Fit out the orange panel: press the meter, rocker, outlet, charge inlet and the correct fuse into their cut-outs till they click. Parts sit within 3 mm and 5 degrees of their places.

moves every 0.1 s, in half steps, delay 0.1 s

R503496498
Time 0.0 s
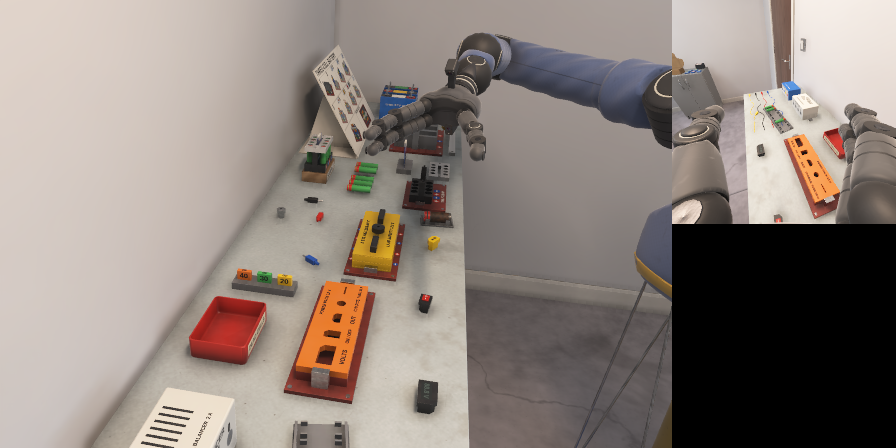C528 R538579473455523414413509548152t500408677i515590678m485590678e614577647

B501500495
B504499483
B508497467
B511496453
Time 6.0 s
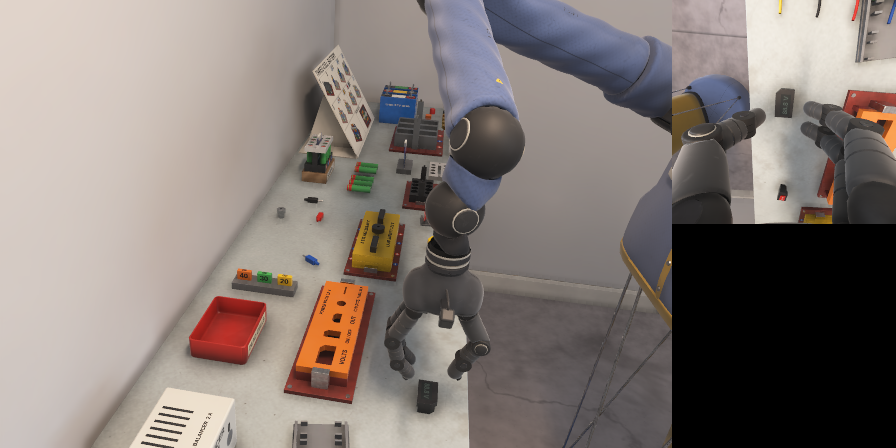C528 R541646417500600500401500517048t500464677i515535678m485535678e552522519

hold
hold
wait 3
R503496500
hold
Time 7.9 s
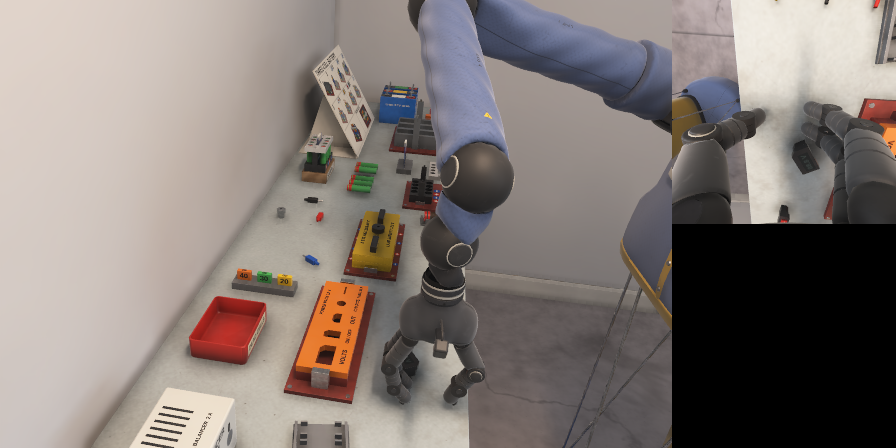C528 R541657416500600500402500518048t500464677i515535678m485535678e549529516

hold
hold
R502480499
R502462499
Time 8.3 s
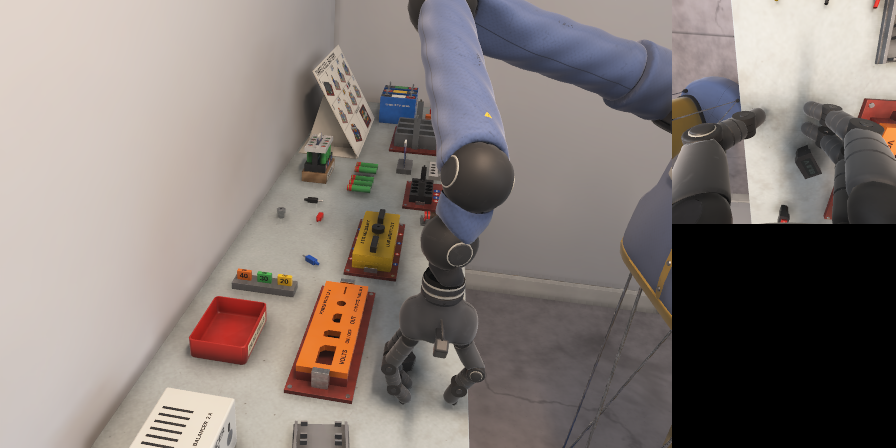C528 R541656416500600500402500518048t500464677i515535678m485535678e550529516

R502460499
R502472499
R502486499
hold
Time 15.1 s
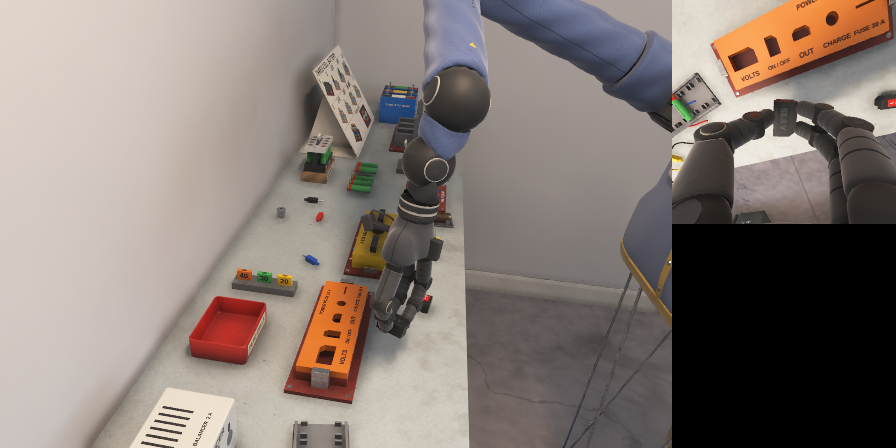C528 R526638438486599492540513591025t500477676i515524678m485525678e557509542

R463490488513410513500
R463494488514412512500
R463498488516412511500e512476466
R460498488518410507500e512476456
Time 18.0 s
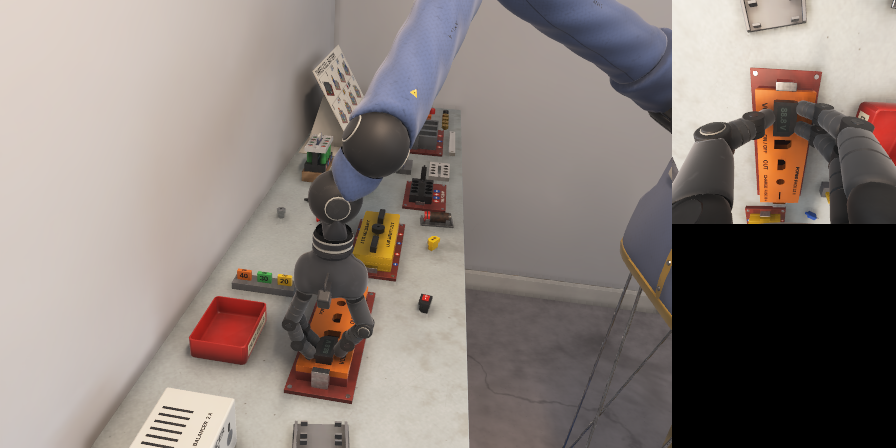C528 R501650431498600500402498519025t500477676i515524678m485525678e560506509

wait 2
Rt500516494i500485495m500485495
R504498499500502500500t500506499i500495499m500495499
Rt500499500i500501500m500501500
Rt500498500i500502500m500502500
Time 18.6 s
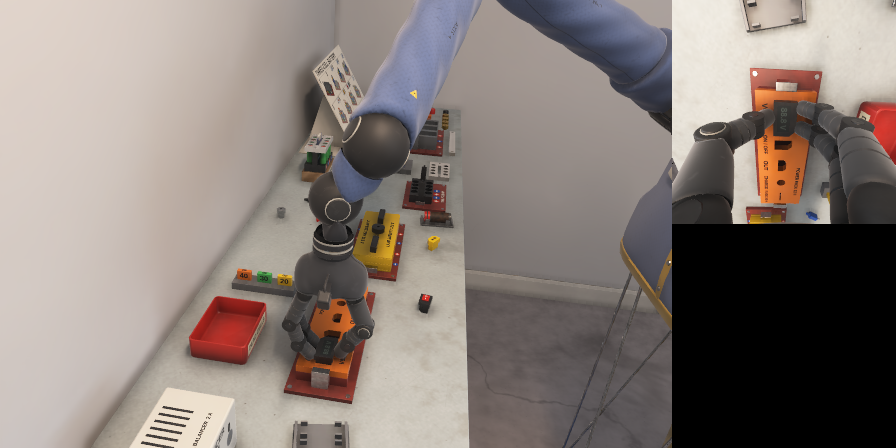C528 R502650431498600500402498520027t500476676i515526678m485526678e560506510

R502500499t500497500i500503500m500503500
Rt500496500i500503500m500503500
Rt500493500i500504500m500504500
Rt500492501i500502500
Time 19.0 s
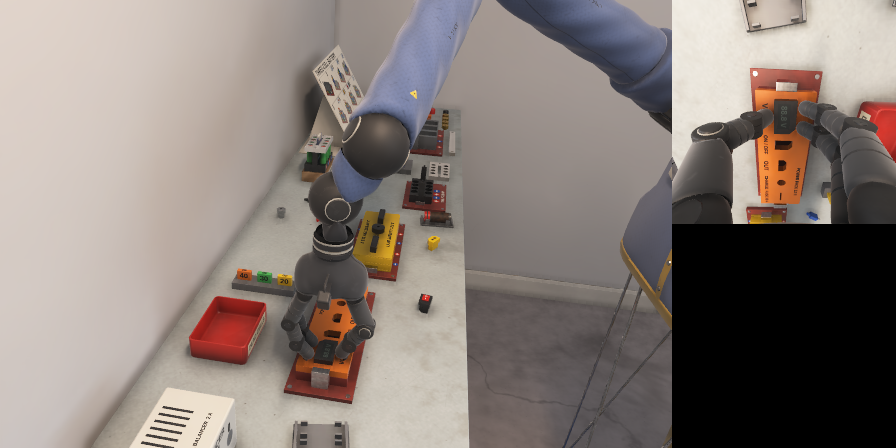C528 R502650431498600500402498520034t500473676i515529678m485530678e560506509

Rt500492501
Rt500493501
R502496499m500499500
R497484500
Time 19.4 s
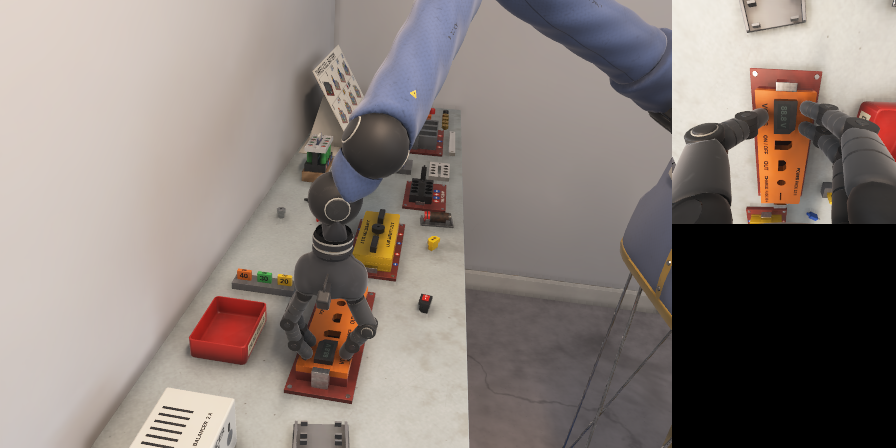C528 R501650431498600500402498520043t500466677i515530678m485532678e560506509

R491472502t500499500
R478476504499500498500t500503500
R468490507500500497500
R468504507t500503500
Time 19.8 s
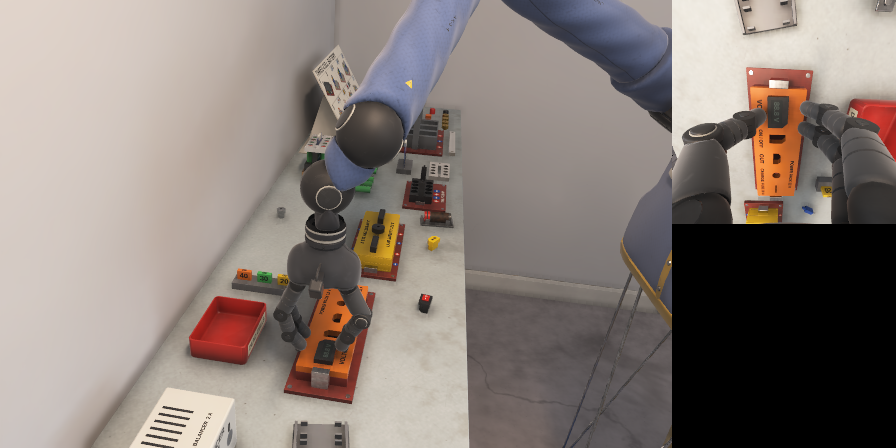C528 R497646432499600500402499520042t500466677i515530678m485531678e561505509

R475512504
R488516501
R498520501t500501500
R502526499
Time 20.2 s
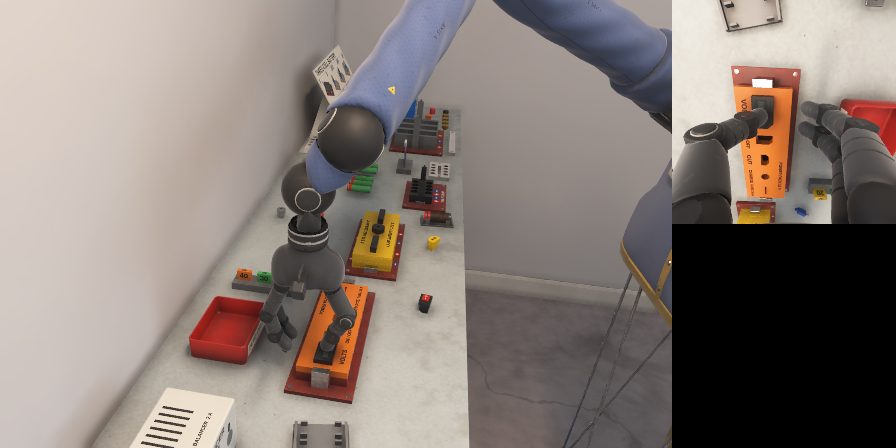C528 R494647433501600500402501519041t500467676i515530678m485531678e559508508

R500532500
R500532500t500502501
R500530500501500504500
hold
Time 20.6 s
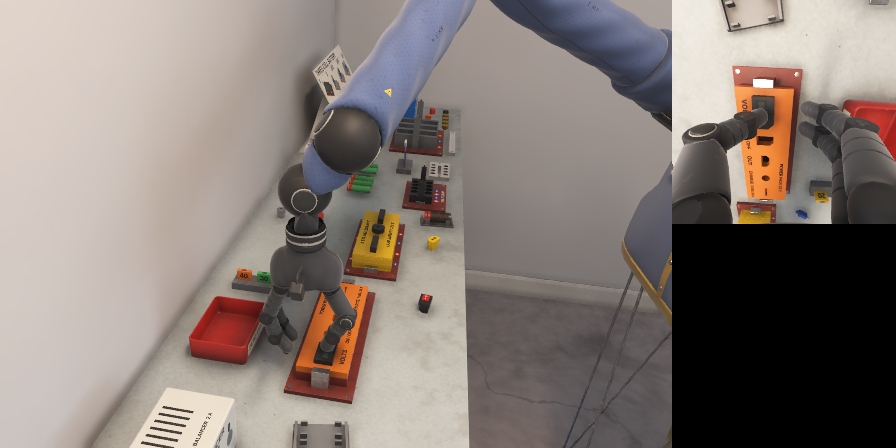C528 R494648433503600499402503519041t500467675i515530678m485531678e559509508

Rt500502502
R502524499t500499502i500503500m500503500
R502506499
R503480500503502510500t500498502i500503500
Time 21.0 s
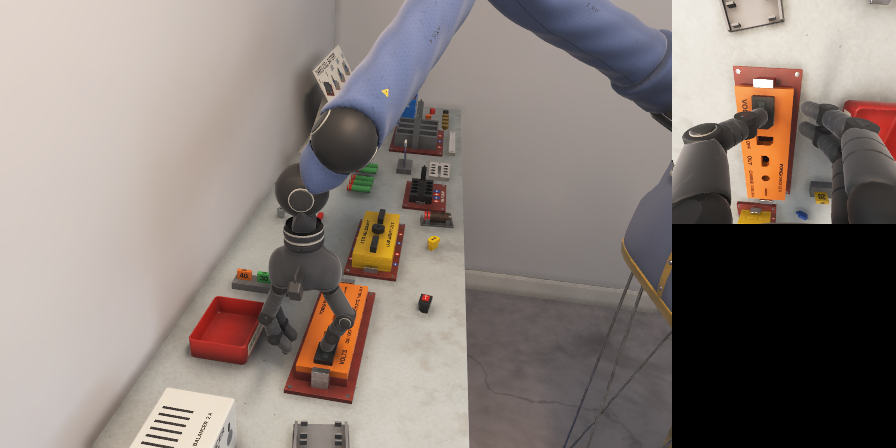C528 R493648433503600499402504519044t500466676i515532678m485532678e559509508

R514444509499510516500t500499502
R533416520493518520500t500499500
R551424537483526528500e531426607
R561450547478532534500t500500499
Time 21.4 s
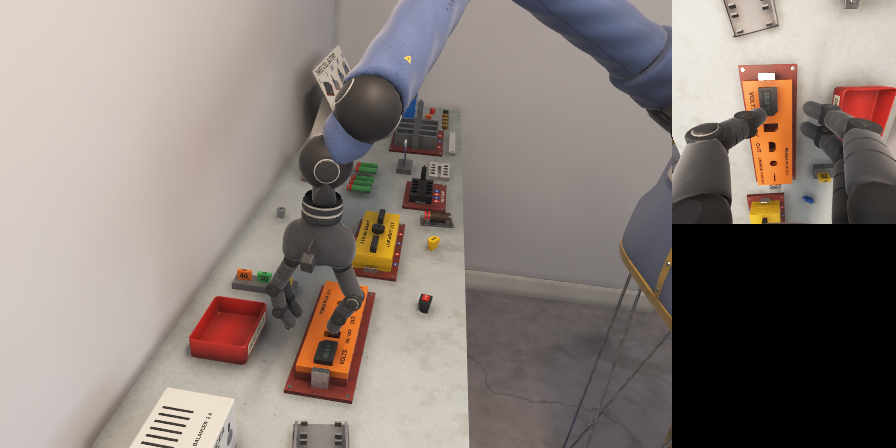C528 R499635437488599494406491532046t500465677i515534678m485533678e565495523

R570468555474538535500
R576482560469546532500
R584490564469552522500
R587494564472554503500e521494590
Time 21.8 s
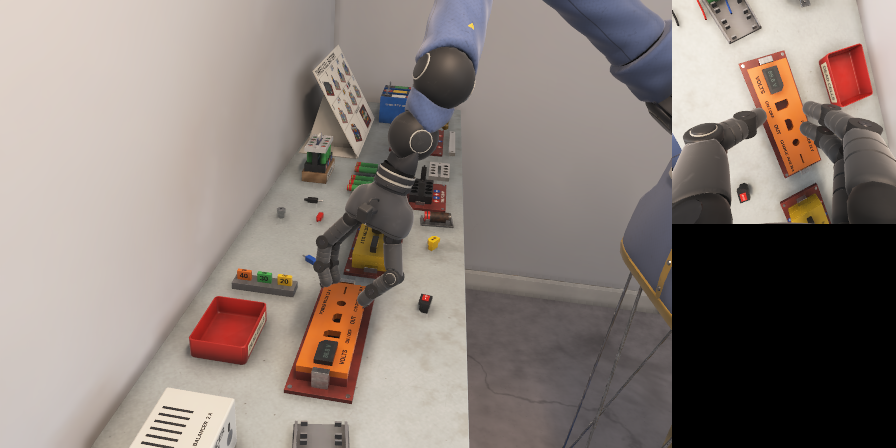C528 R514630450462591482426481564046t500465677i515534678m485533678e571489550

R585498566479556489500
R584500564484558479500
R581506564493558470500
R576514563500554460500e507504532
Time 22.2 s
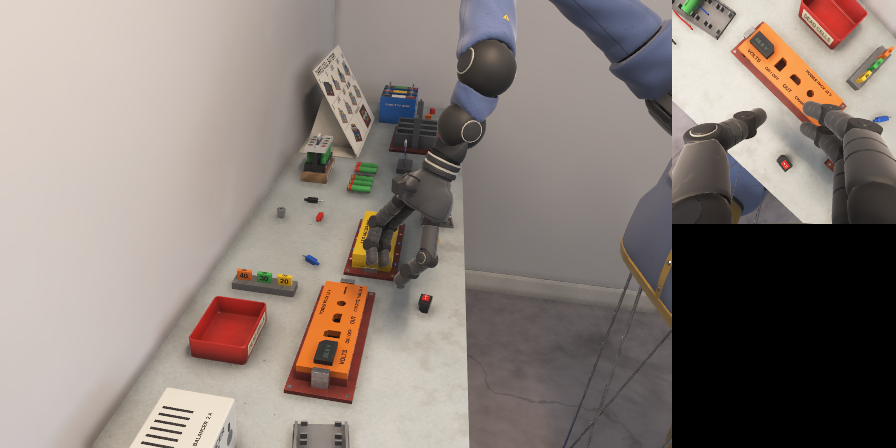C528 R533630465466593485458499591046t500465677i515534678m485533678e575487564

R569530558506550452500
R563550553512548450500
R546564538514540459500
R523568517511528474500
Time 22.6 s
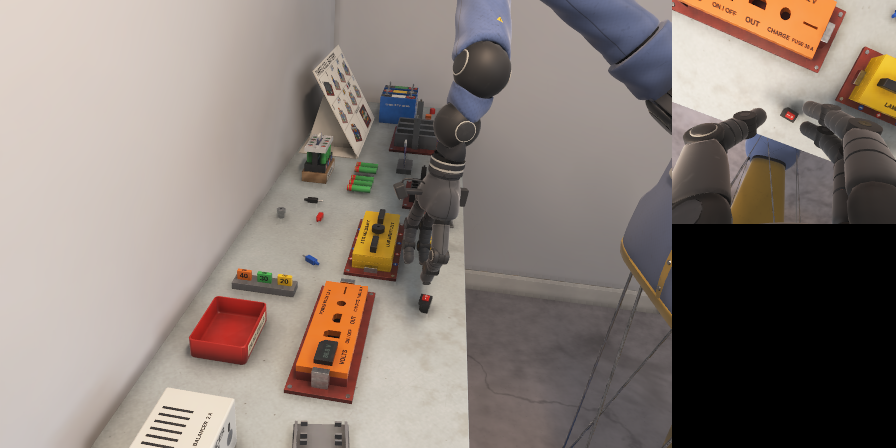C528 R546640477494600497493502600046t500465677i515534678m485533678e572493567

R512558506505518486500e467542480
R506536501e481526489
R504518499502502499500e486518495
hold
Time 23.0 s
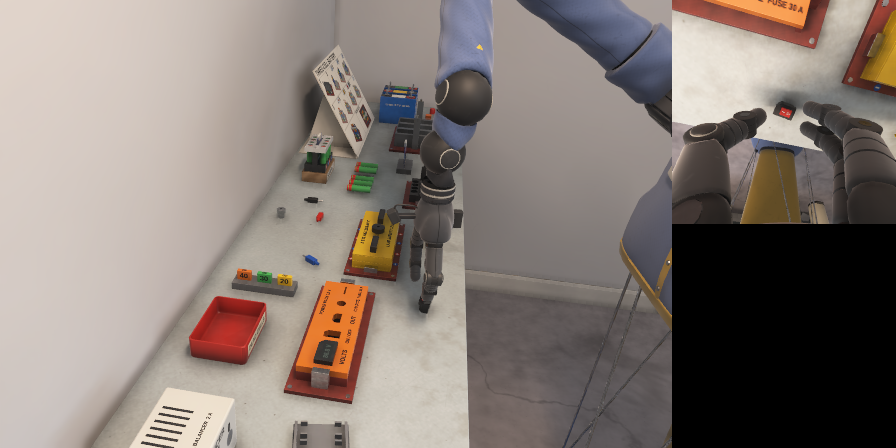C528 R548650478500600500501500600046t500465677i515534678m485533678e567499564

hold
hold
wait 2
R499518498
R498536497500502500500
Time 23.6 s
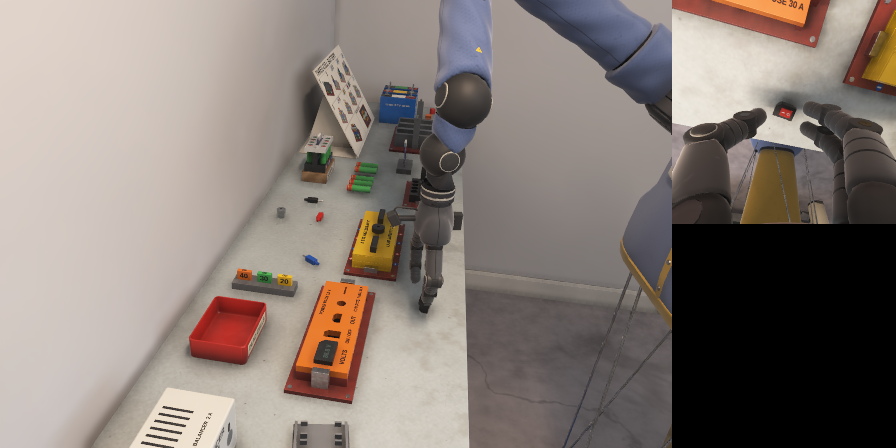C528 R548650478500600500501500600046t500465677i515534678m485533678e566501564

R498536497
R500524497
R503510498
R503502498
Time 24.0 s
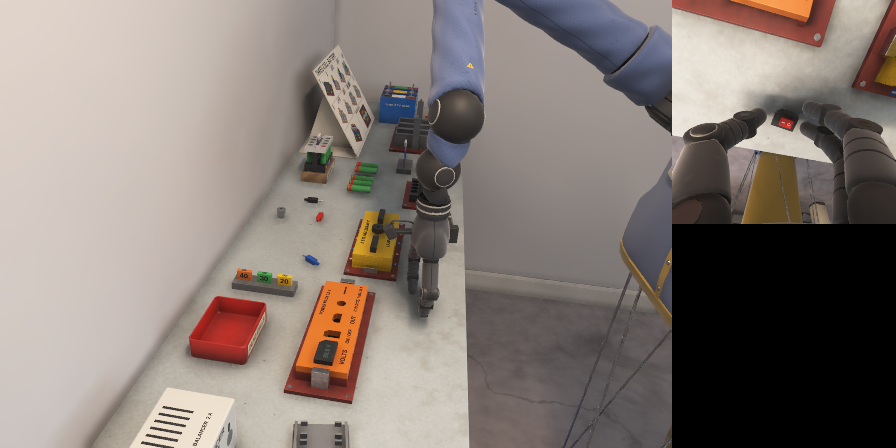C528 R547658478500600500502500600046t500465677i515534678m485533678e563505563

hold
hold
hold
Rt500509500i500491500m500491500
Rt500513500i500488500m500488500
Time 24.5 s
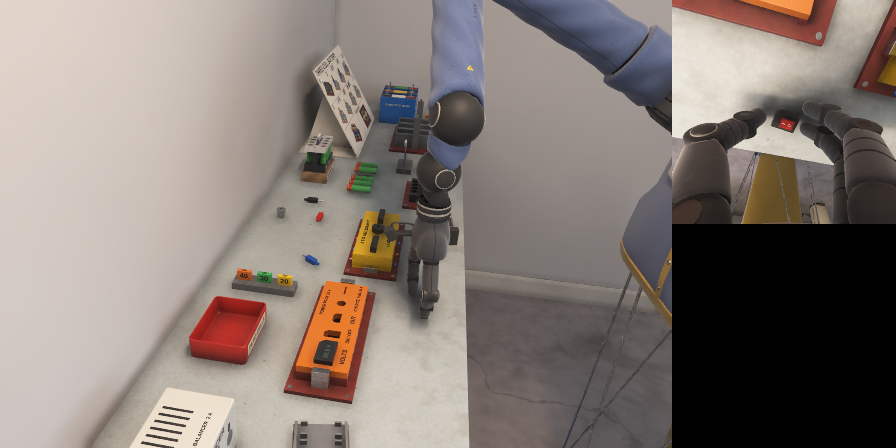C528 R547658477500600500502500600043t500467677i515532678m485532678e563505563

Rt500513500i500488500m500488500
Rt500503499i500497499m500497499
Rt500510496i500494498m500491497
Rt500519492i500488495m500484494
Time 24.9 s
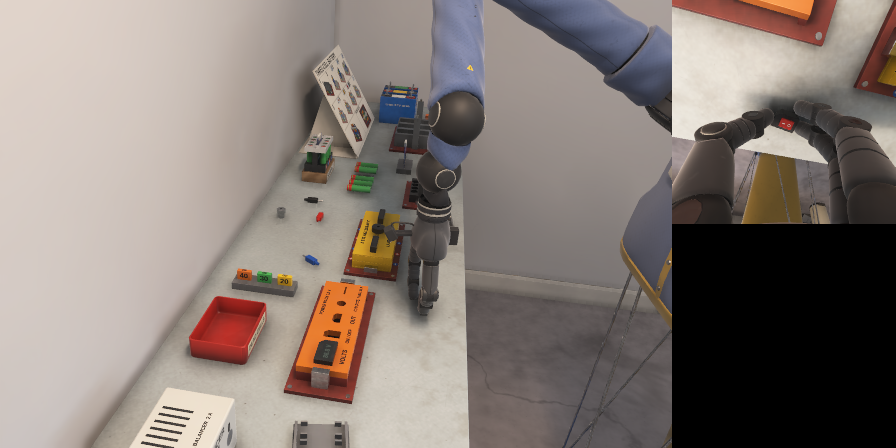C528 R547658477500600500502500600026t500475677i515522678m485525679e563505563

Rt500523490i500485494m500481493
Rt500520491m500479492
R502486499t500519492i500493498m500475491
R502464499m500472490
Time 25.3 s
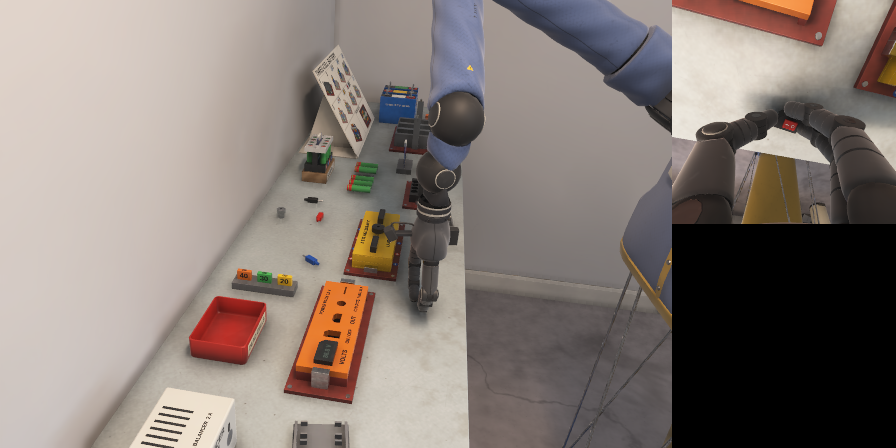C528 R547657478500600500502500600014t500481674i515508672m485528679e563505563

R499438496498506504500e527462512
R493418490496518511500e539450521
R480416480489532521500e538460534
R460426468478544534500e531474537
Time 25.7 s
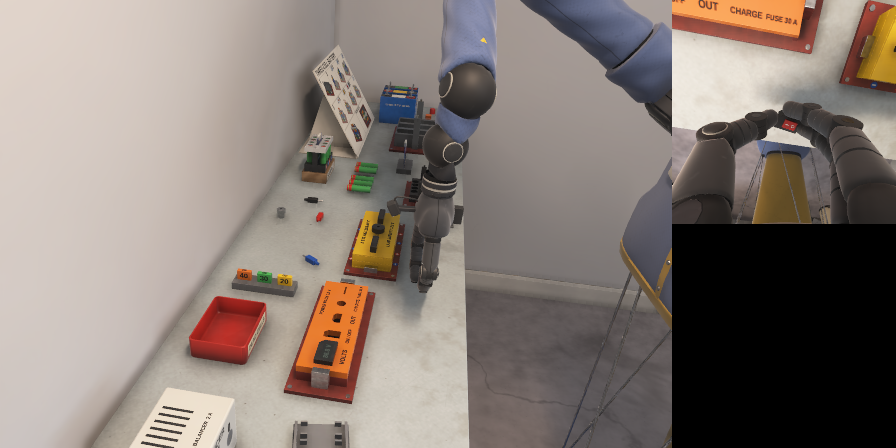C528 R545641475491599496515505599014t500481675i515507673m485528679e571495568

R444446457471554537500
R434466447469560532500
R428482442467566520500
R423492438468566507500e470534477
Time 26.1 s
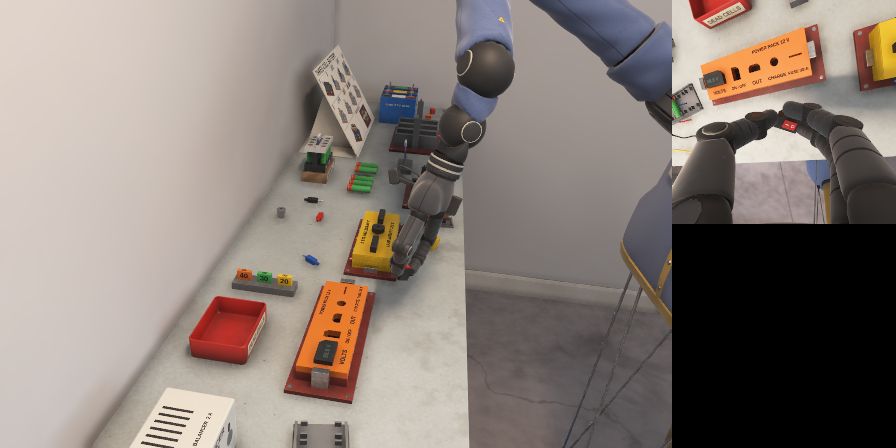C528 R530633465465592485552533579014t500481675i515507673m485528679e570496569

R420500438474566489500e464538462
R420504438484564469500e457544444
R423510443494558456500
R431518449504548452500t500517493
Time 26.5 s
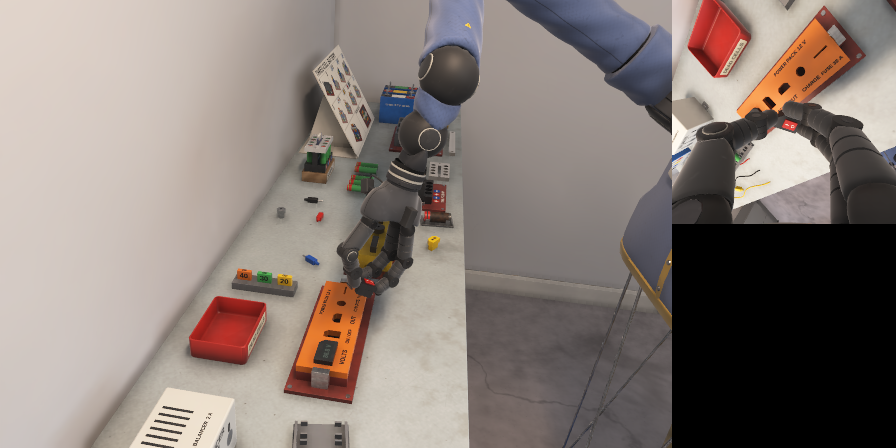C528 R512634453477597488588526541014t500481675i515507673m485528679e562505556

R440526455509538453500
R457536467509530463500
R475544477507524477500
R490538490506514491500
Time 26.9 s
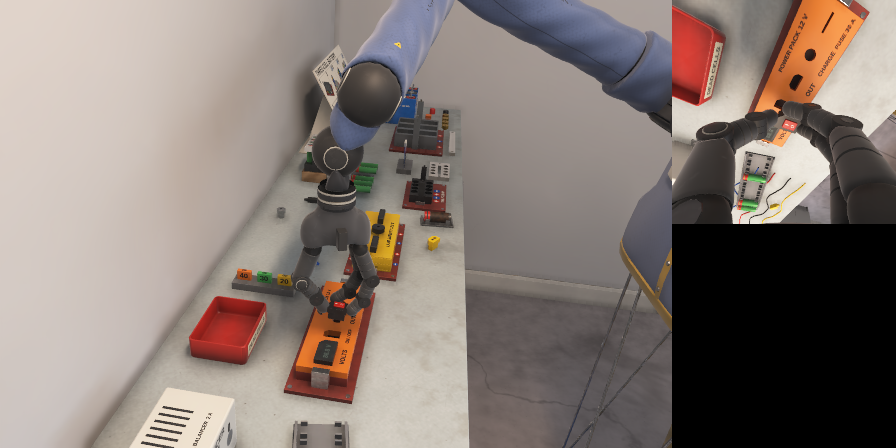C528 R503642445504600496598496518014t500481675i515507673m485528679e553517538

R499524498
R502510499
hold
R502498499500500500500
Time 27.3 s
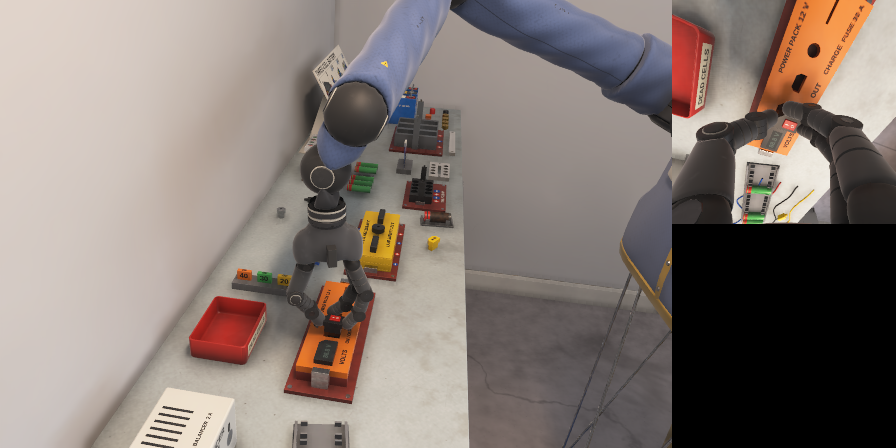C528 R502646445505600497599496516014t500481675i515507673m485528679e552520536

hold
hold
Rt500516494m500471489
hold
R502498496
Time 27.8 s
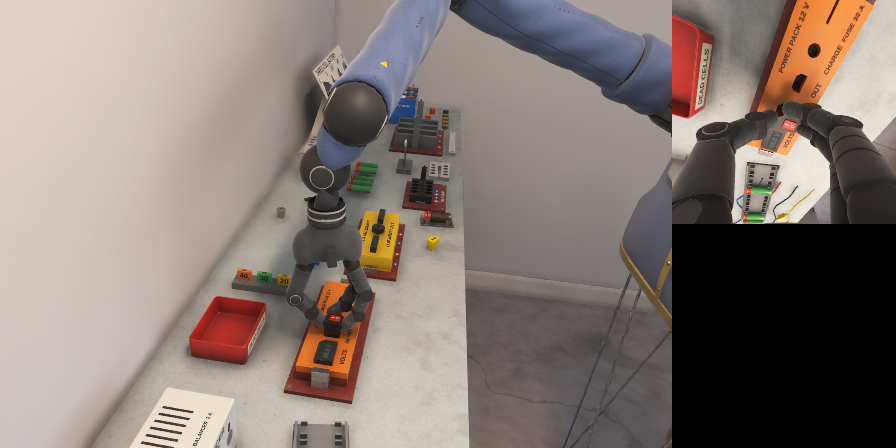C528 R502646445505600497599495516014t500480675i515507673m485527678e552520536

hold
hold
hold
R503498498
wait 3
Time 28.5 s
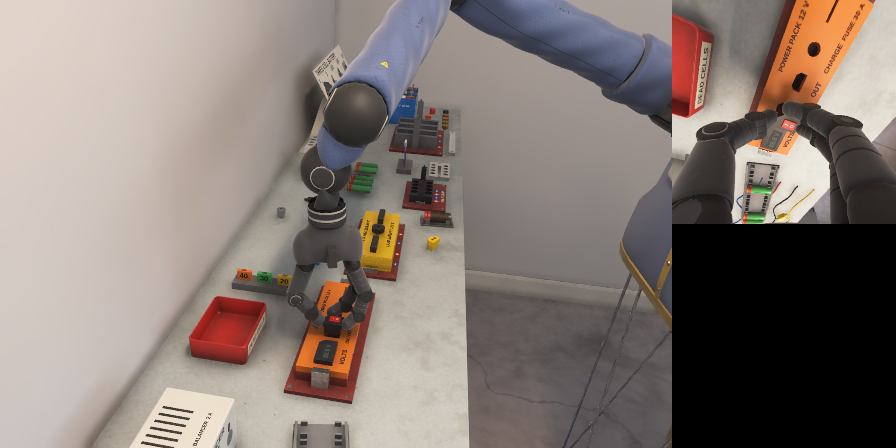C528 R502646445505600497599495516014t500480675i515507672m485527678e552520536

R502500499
R501502502
R501504504
R501506504
R501506502
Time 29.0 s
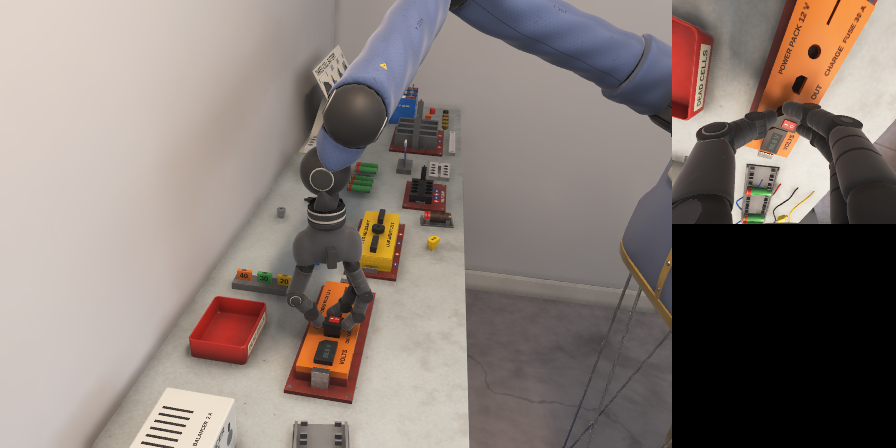C528 R502647446505600497599495516014t500480675i515507672m485527678e552520536

R502506499
R502508499
R503508498
R503504498e498504494
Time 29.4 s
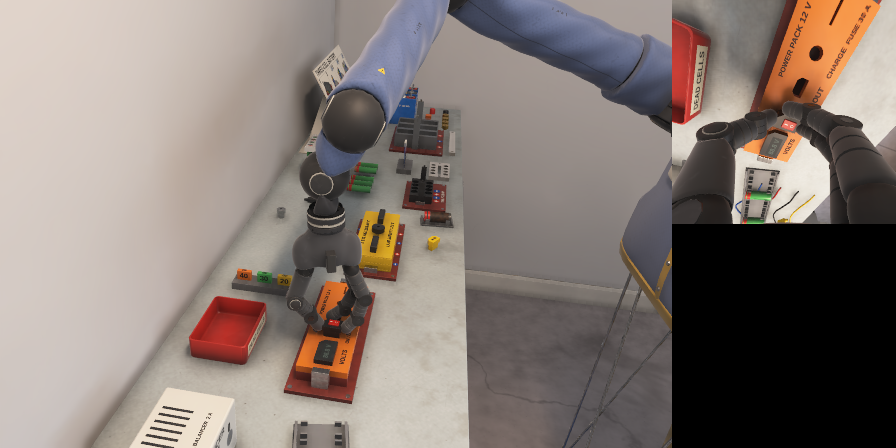C528 R502649446505600497599495516014t500480675i515507672m485527678e551522537

Re500500493
R500498497
hold
hold
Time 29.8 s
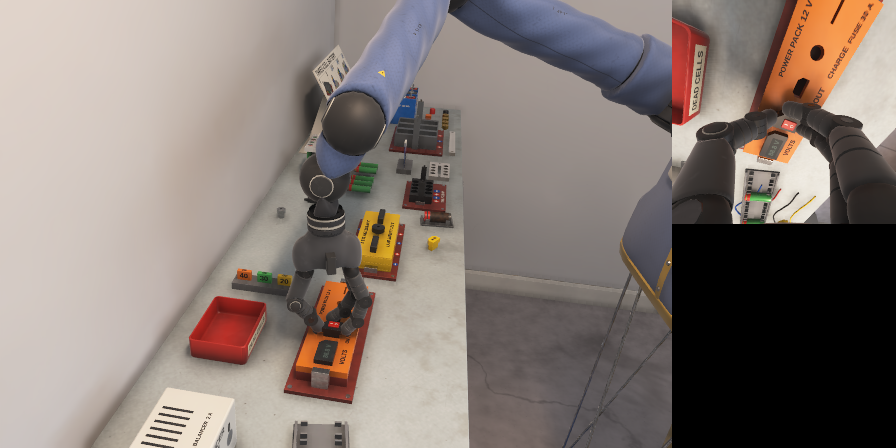C528 R502649446505600497599495516014t500480675i515507672m485527678e551521536

Rt500509497m500485495
R503498498t500501500i500499500m500499500
Rt500499500i500502500m500501500
Rt500497500i500503500m500502500
R502498499t500497499i500505500m500503499
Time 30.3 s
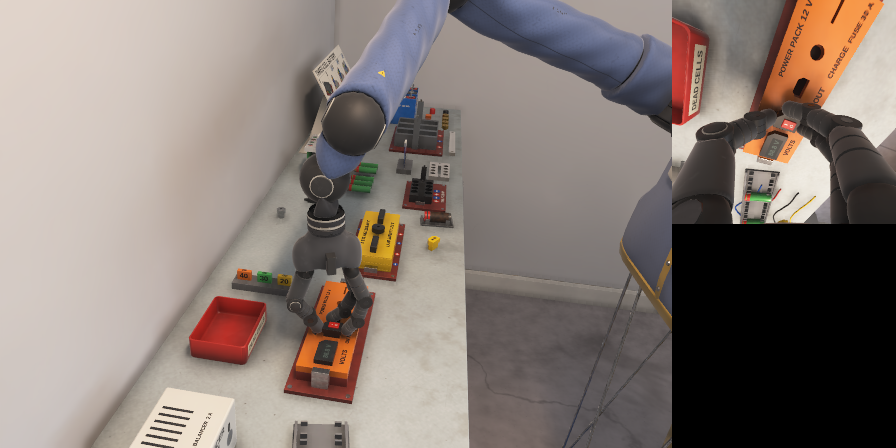C528 R502650446505600497599495516017t500478676i515507672m485529679e551521536

Rt500493500i500514503m500505500
Rt500493500i500516504
Rt500495501i500514504m500501500
Rt500497501i500509503m500497500
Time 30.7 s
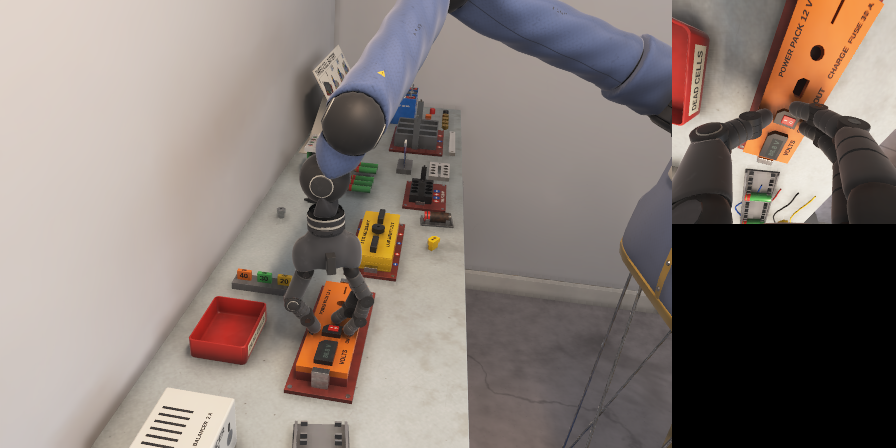C528 R502650446505600497599495516033t500471676i515521676m485533679e551521536

Rt500498501i500505502m500496499
R503488498t500498501i500503501
R509470498502500503500
R520466500504500505500i500502500
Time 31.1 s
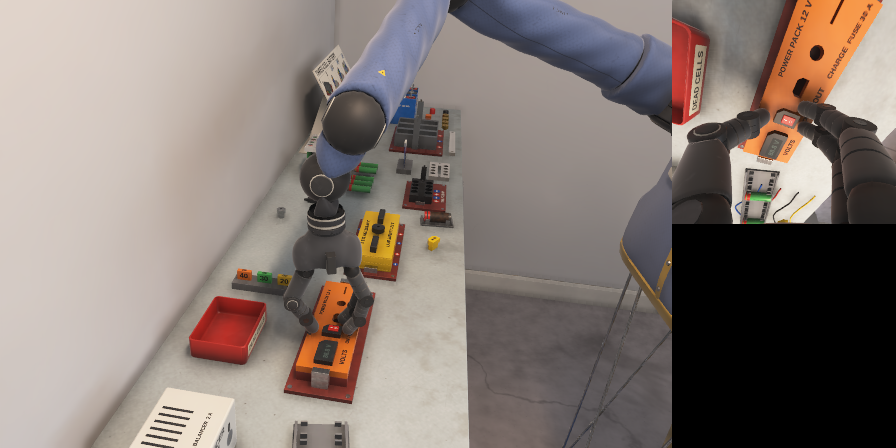C528 R502648446505600497599496516037t500469677i515528678m485530678e552519536

R539478498504500505500
R543496497504500505500
R536512498504500505500
R523522500
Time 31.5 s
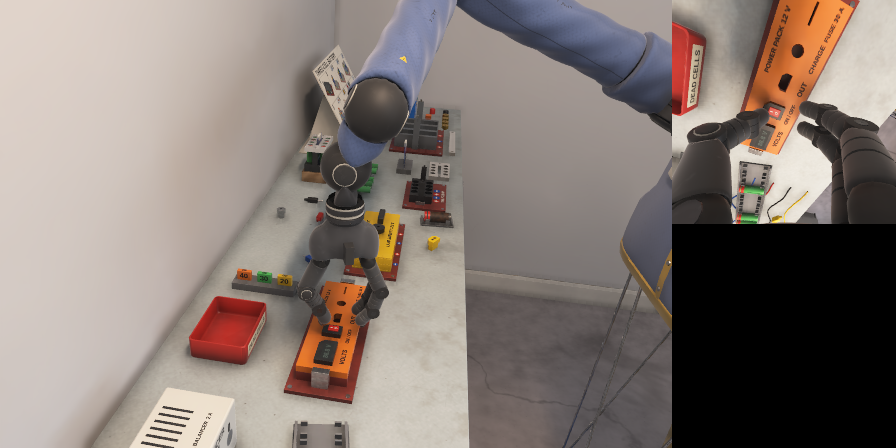C528 R510645446501600499599499516038t500469677i515529678m485530678e553516538

R512524499
R504524499
R504530499t500501500
R504532499
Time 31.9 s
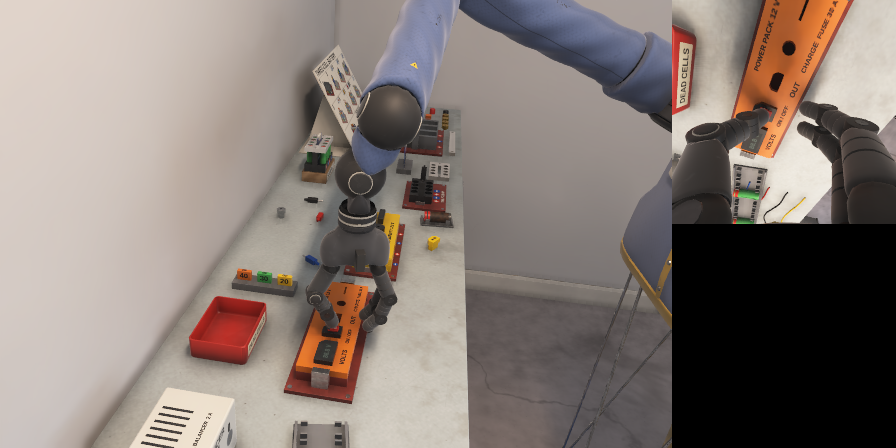C528 R511647446498600500599502516038t500469676i515529678m485530678e553518538

hold
Rt500499502
Rt500499503
hold
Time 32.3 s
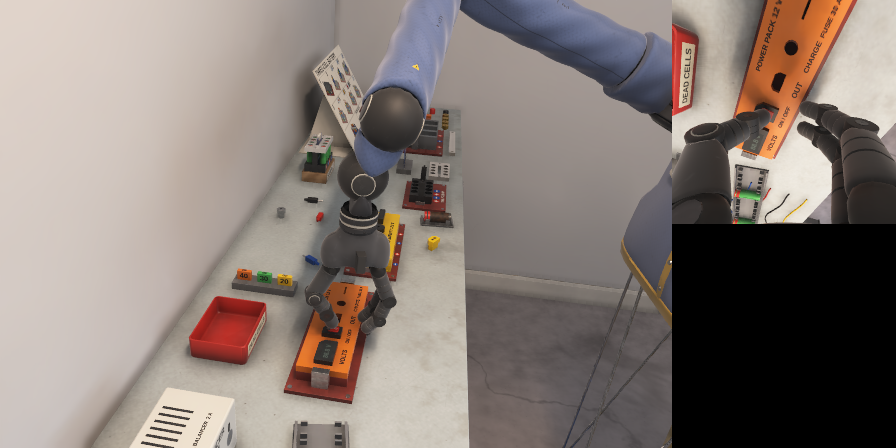C528 R510648446496600499599504516036t500471675i515529678m485530678e553518539

R508514501t500497502i500499500m500499500
R508494501t500505499i500493498m500493498e502494493
R510462507501502494500t500515495i500486496m500486496
R517424522498506501500t500523492i500482494m500482494
R530412545493510510500t500494503i500505502m500505502
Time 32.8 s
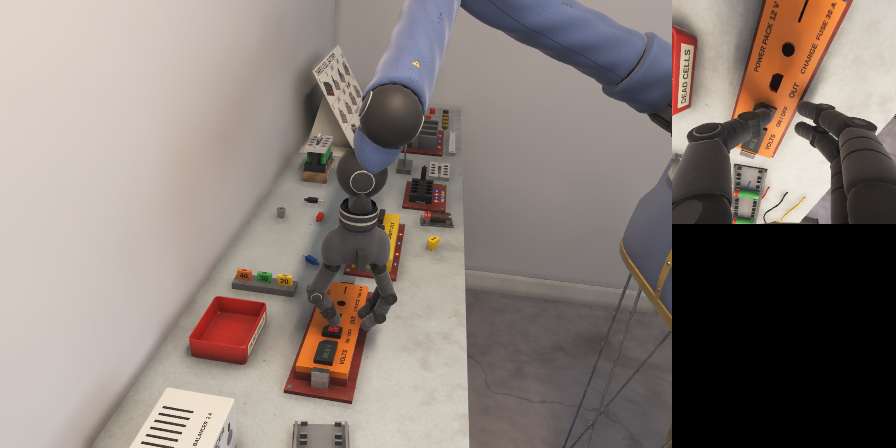C528 R512643448498600499599502515018t500479673i515520675m485520675e556512543

R544434567489514519500t500487505
R550460585487518525500i500513504e541474632
R556478596485522529500e548482642
R560486598485524529500e551494635
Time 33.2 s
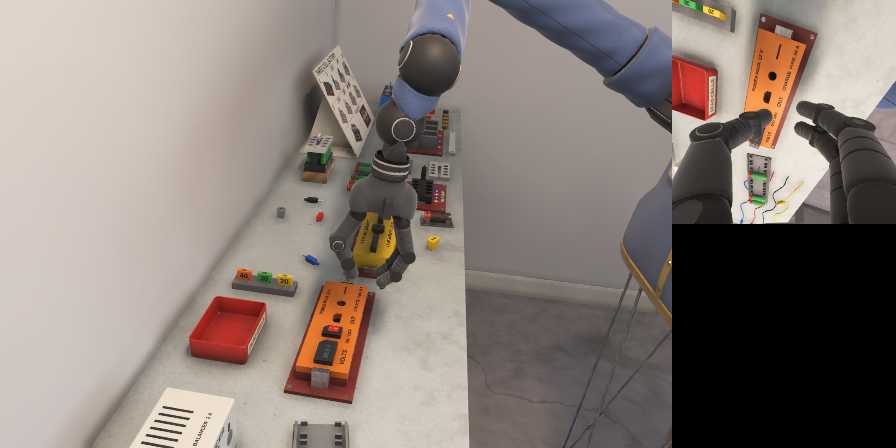C528 R521630464480598492598520502034t500471676i515527678m485527678e566504571

R563494598487526523500e548502619
R561498599491526514500e547502605
R558500599495528504500e546504593
R558500599498530494500e548504586
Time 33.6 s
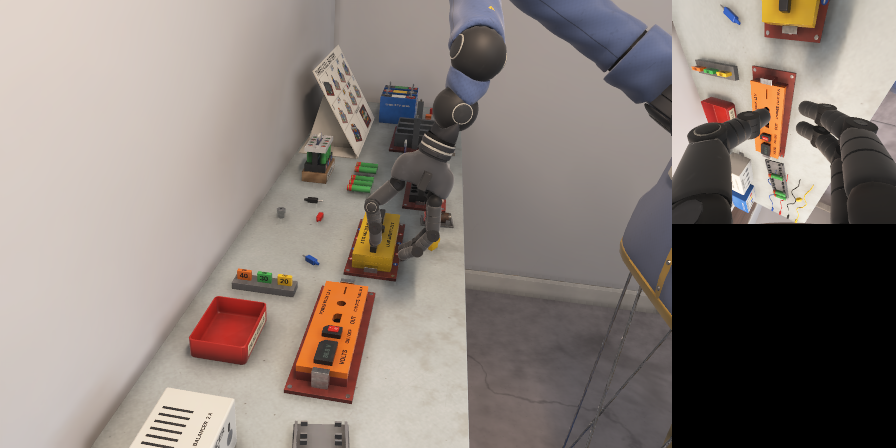C528 R533629486463592489592534481035t500470676i515528678m485528678e577504594

R557498600498530491500e554502584
R555498599500528487500e556504583
R555498601503528480500e558506579
R553500598502528473500e557512575
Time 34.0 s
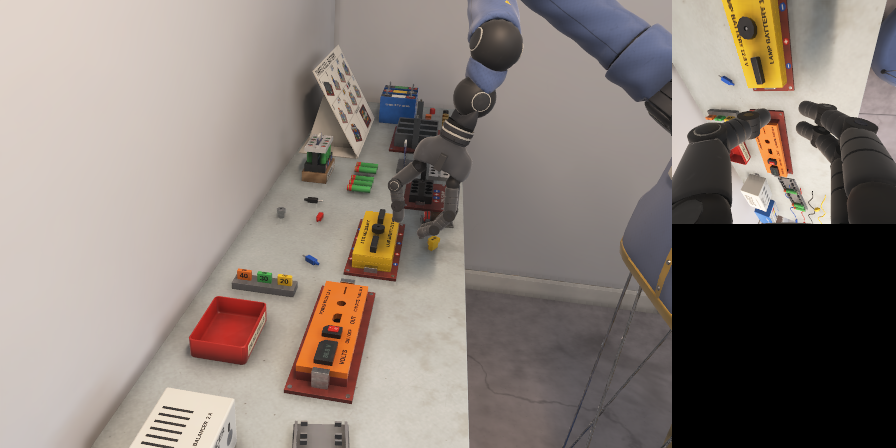C528 R546629509468595494588527460035t500470676i515528678m485528678e590504612

R551508597503526468500e555520571
R549524594504524466500e544532567
R544546584503522468500e527546555
R537562568502518473500e512552541
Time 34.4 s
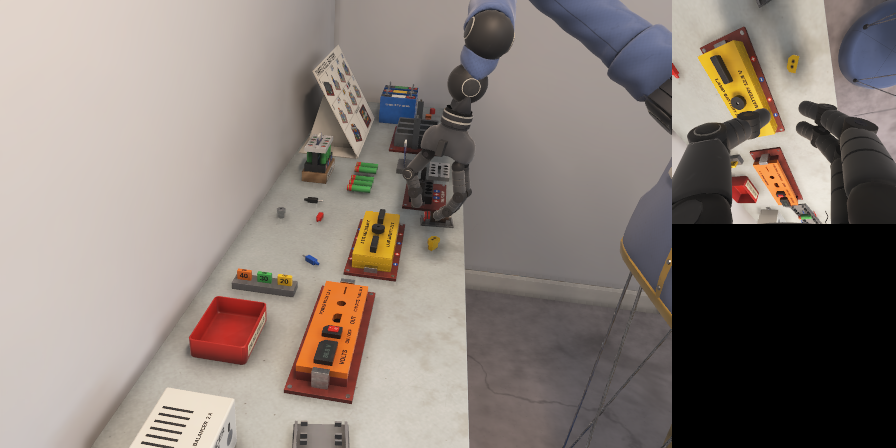C528 R557633530489599499582509444035t500470676i515528678m485528678e600511627

R520568540502514483500
R509562516503510490500
R504544502502504496500
R503522498
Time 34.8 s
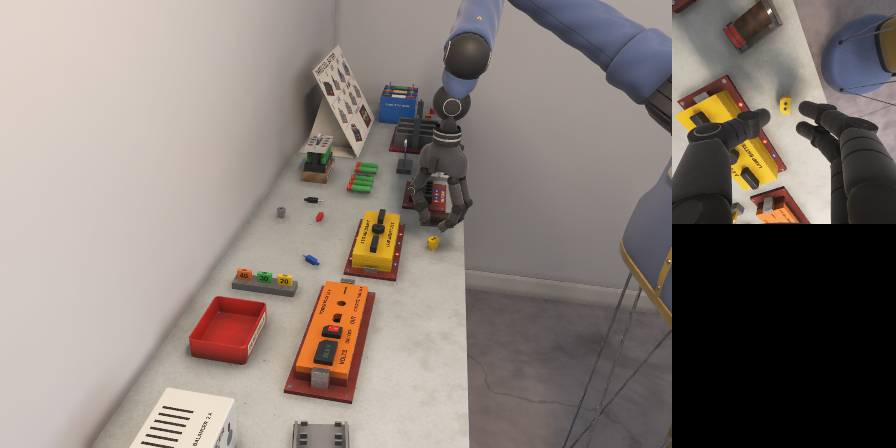C528 R562648538500600500577500436035t500470676i515528678m485528678e597519630

hold
hold
hold
R500498497
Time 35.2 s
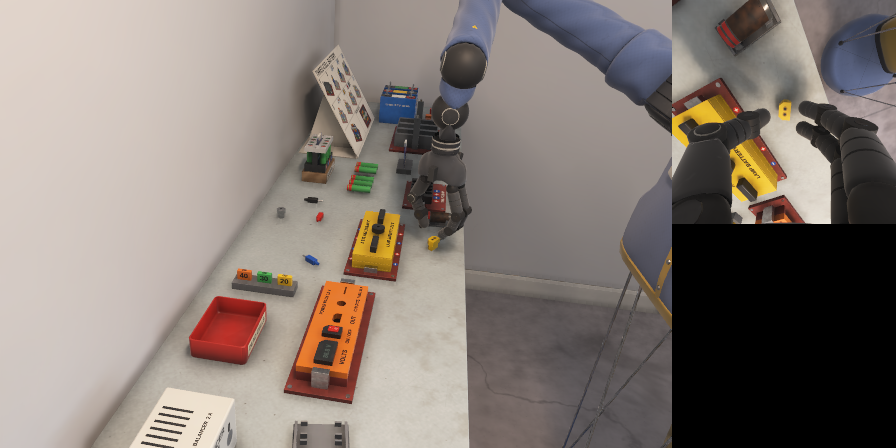C528 R562650538500600500577500436035t500470676i515528678m485528678e597520630

hold
hold
R502518496
R501538494e484524499
